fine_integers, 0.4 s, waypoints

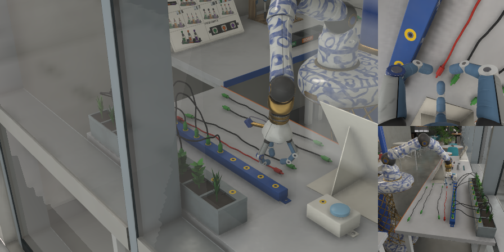R 546 197 39, 0 -11 -99, -100 0 0, 36, tips 0 -26 133, 23 13 133, -23 13 133. Base. Camera 1644 1354 1013, -50 -73 -47, -81 59 -5
54611,19673,3906,21697,-21612,1192,3596,0,-2579,13277,2262,1269,13261,-2279,1294,13276,0,0,0

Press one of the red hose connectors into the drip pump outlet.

53169,18591,104,21690,-21629,1207,3053,0,-2351,13093,1802,1003,13052,-1768,1029,13067,-18,4,0
